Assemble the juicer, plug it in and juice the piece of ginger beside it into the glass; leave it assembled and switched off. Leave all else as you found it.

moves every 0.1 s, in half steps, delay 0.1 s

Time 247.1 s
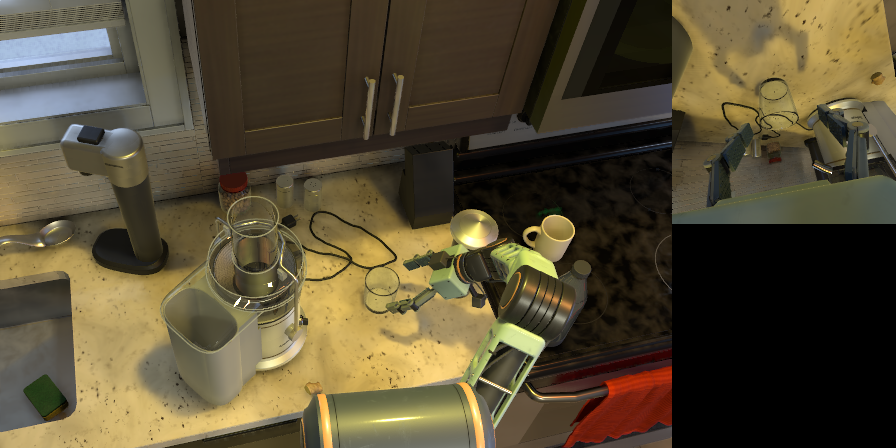C554 R556859474440576523464500407110e589745395

B504497499
B504497499
B504497499
B504497500
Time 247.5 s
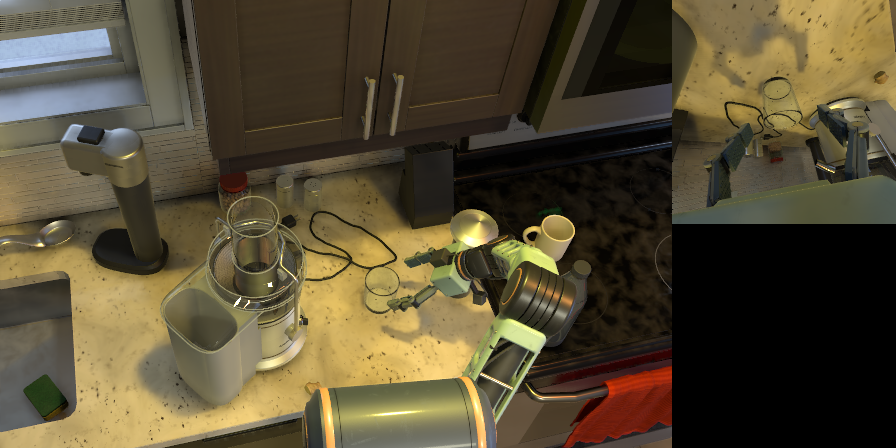C554 R557859475440576523464500407110e590745397

B503497500
B503498500
B503499499
B502499499
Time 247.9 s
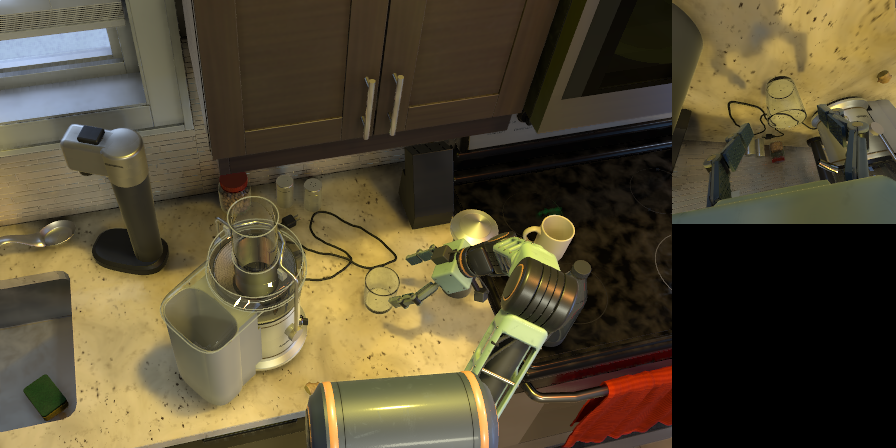C554 R558859477440576523464500407110e590745399

hold
hold
hold
hold
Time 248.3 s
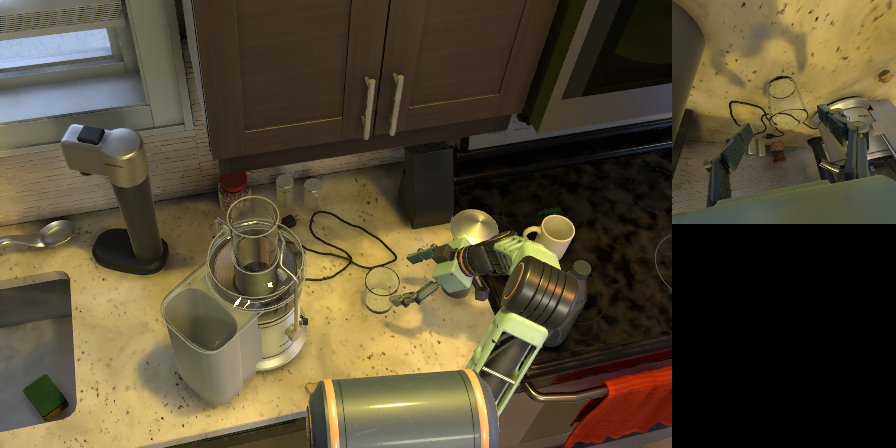C554 R558859478440576524464500407110e591745399

hold
R472532508500500500491
R444562516
R440568518498498498500
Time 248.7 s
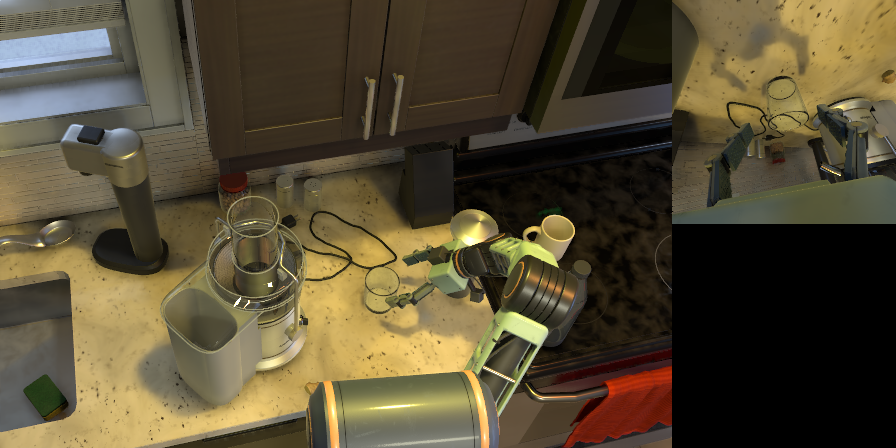C554 R554864479439576524464500407105e591746401

R456552514
R476528506
hold
hold
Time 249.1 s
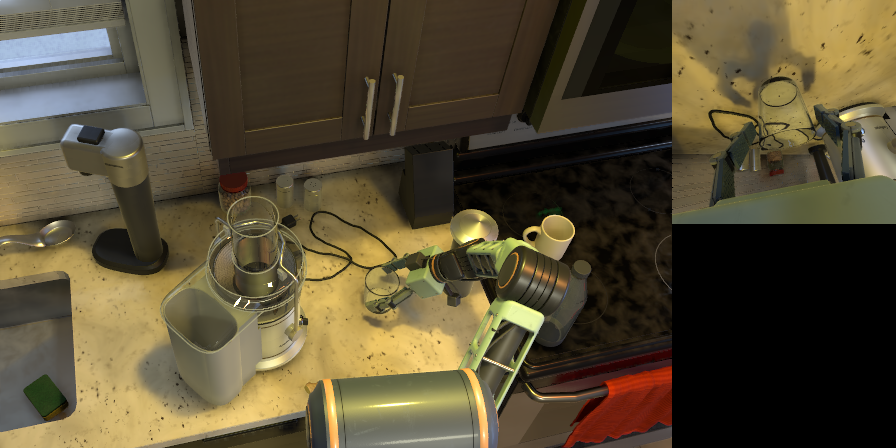C554 R546873482440577522465500406101e592752409

R500500500500500500471
R500500500
hold
hold
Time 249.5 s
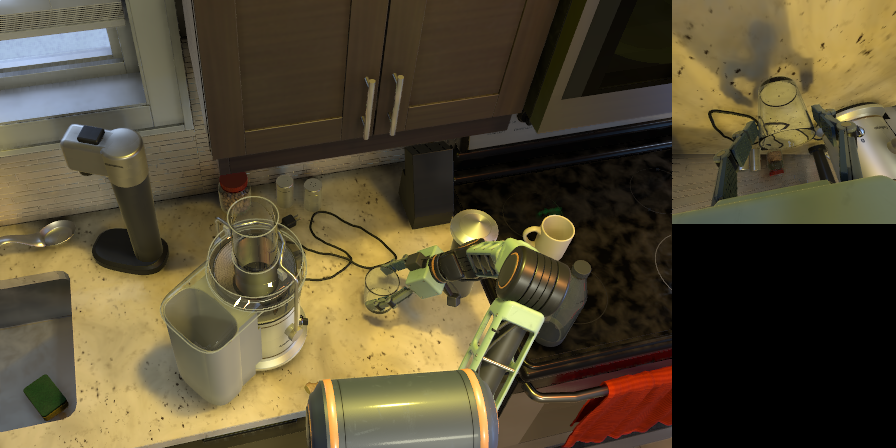C554 R546873481440577522465500406088e591752409

hold
R500500500500500500493
hold
hold
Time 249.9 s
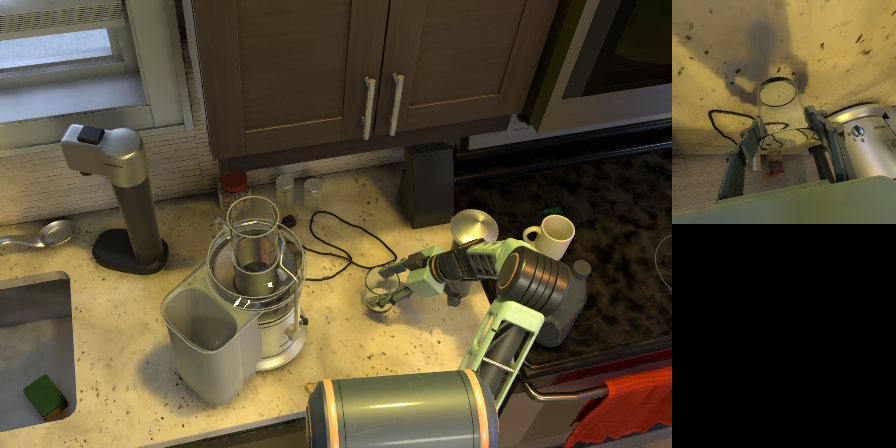C554 R546873481440577522465500406075e591752409

R462498506502490500504
R424496510502480500500
R404496512500476500500
R404496510500476500500
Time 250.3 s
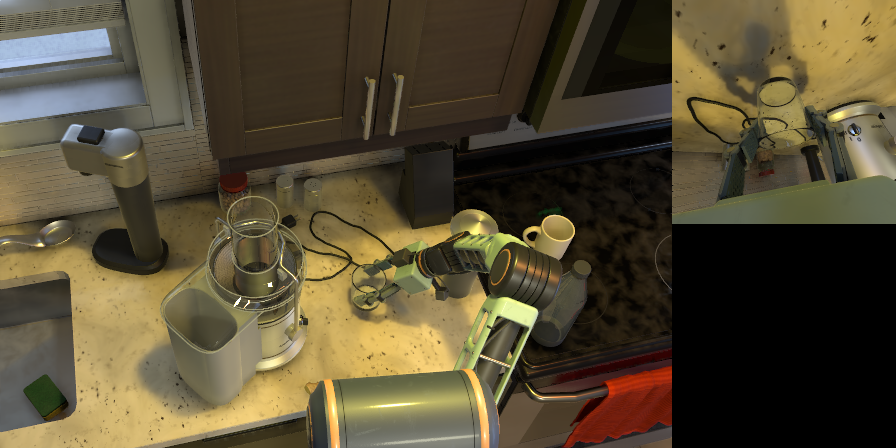C554 R536873483438577517474500403075e589753412

R408498510500476500500
R408500510500476500500
R414500510500478502500
R424498510502482502500
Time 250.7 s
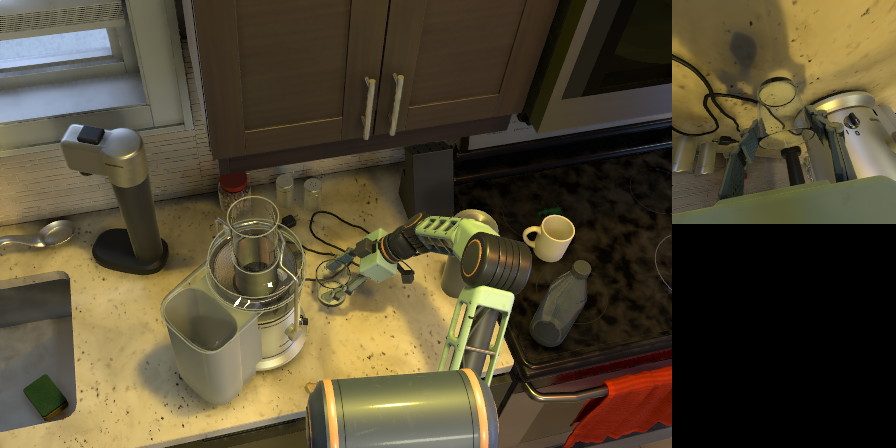C554 R518873485437577506490499400075e579757420

R434500508502490502500
R446502506502494500512
R470502502
R492500502500500500500
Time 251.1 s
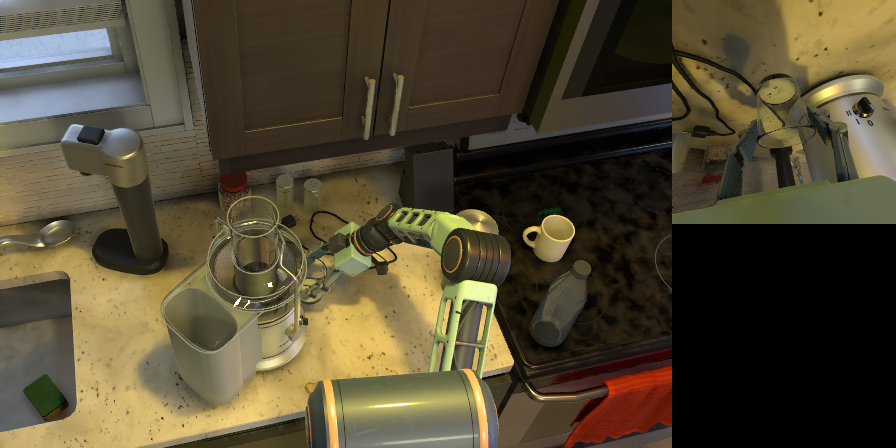C554 R502873487436577500500500400087e572761426

hold
R502500500
hold
hold
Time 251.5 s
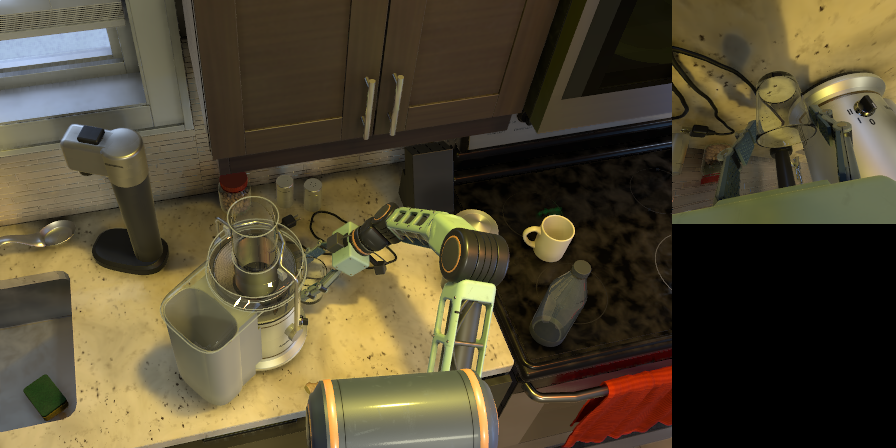C554 R502873487436577500500500400088e572761426

hold
R536474500500500500504
R574450502502500498462e520466466
R594456506508494490500e512462464
R588486510514486478500
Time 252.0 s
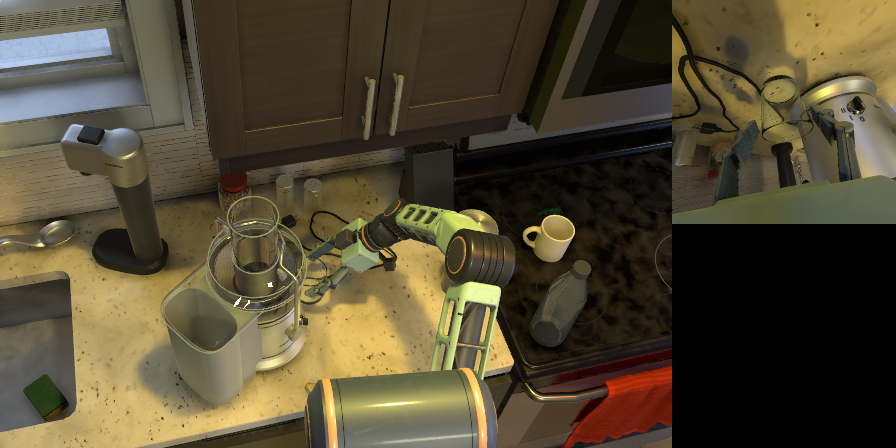C554 R510868487436577501499501400091e574757422

R570522524520480462500
R546544540528476452500
R498542564530474450500
R454528584528476454500
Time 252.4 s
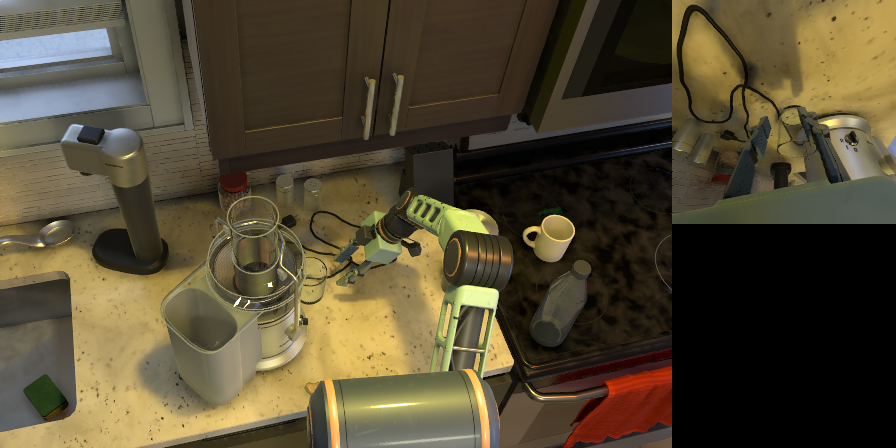C554 R525870492456590506515514402050e569754420

R424516594526480458500
R412508596524482462500
R406504596522484466500
R406504594522484468500
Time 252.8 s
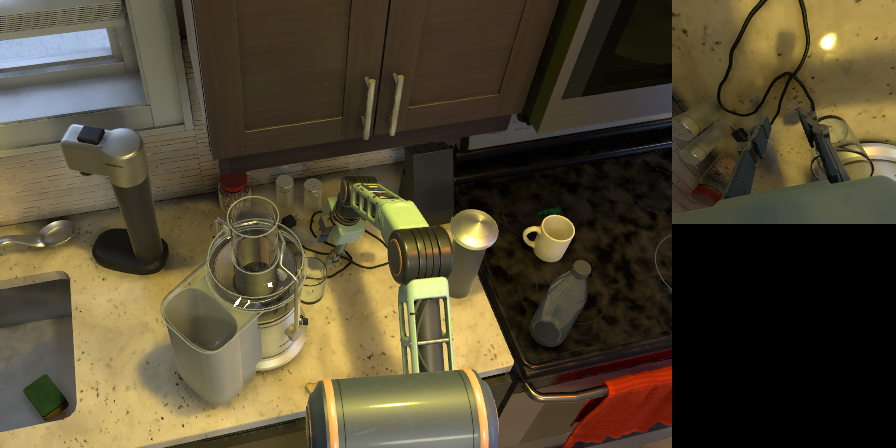C554 R514874508480597517533523408050e546761426

R408504592522484468500
R414502586522484470500
R440502558516490482500
hold
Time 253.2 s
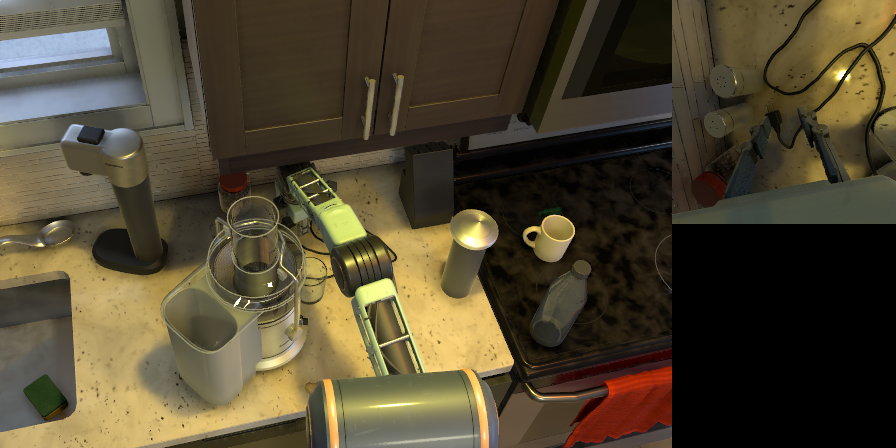C554 R493874530503595531552525418050e524781432

R496500504
R498502500502500500500
hold
R500504500500500500494
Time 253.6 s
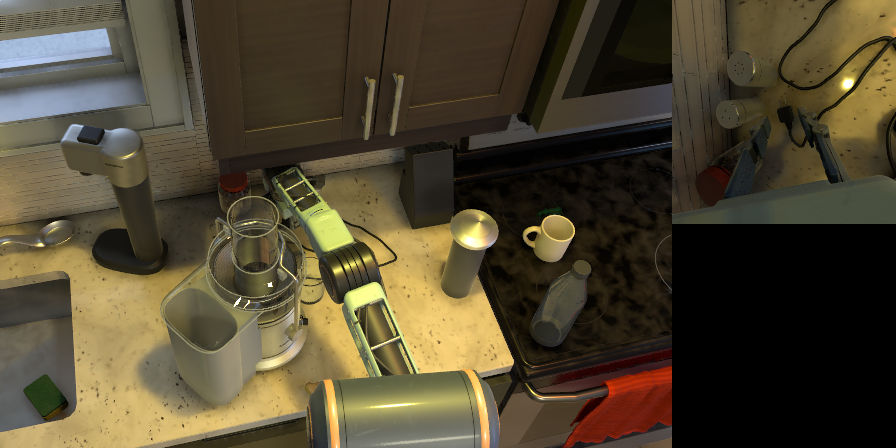C554 R490874533505594534553526420050e521785432

R502518506500496500500
R504536514500494498500
R504542516
R502532512500498500500
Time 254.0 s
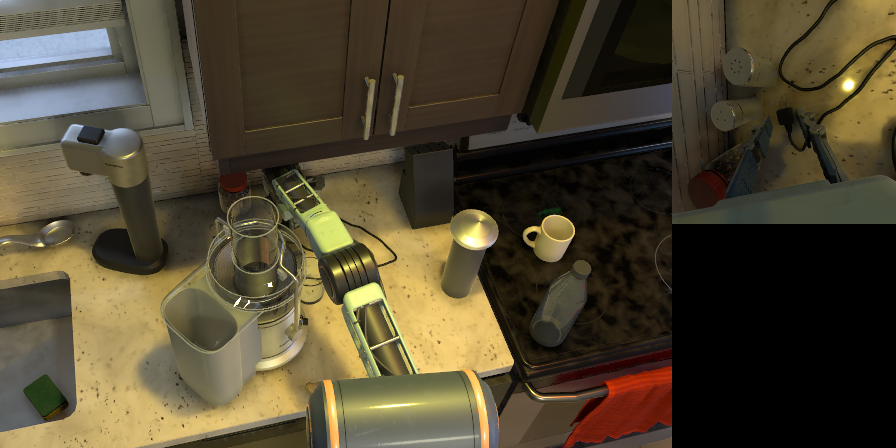C554 R490878534505594534555526421044e521788434

R500516506
hold
R500510504
hold
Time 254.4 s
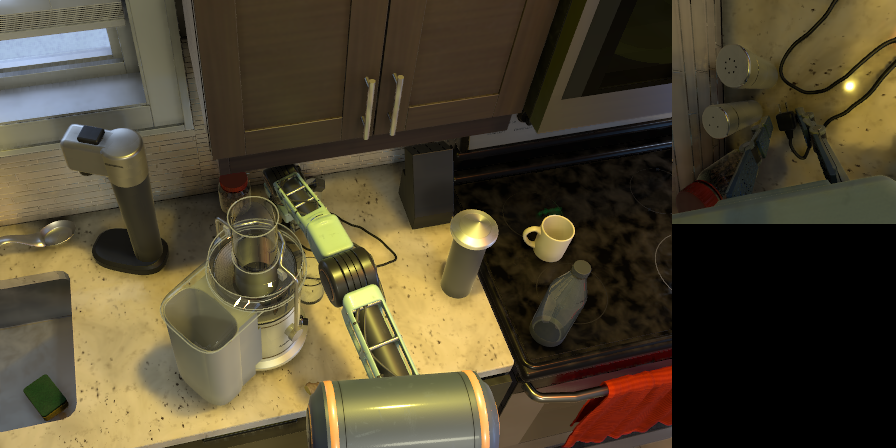C554 R491881536504594534556526421044e521792435

hold
R500504502
R500500500502500500485
hold
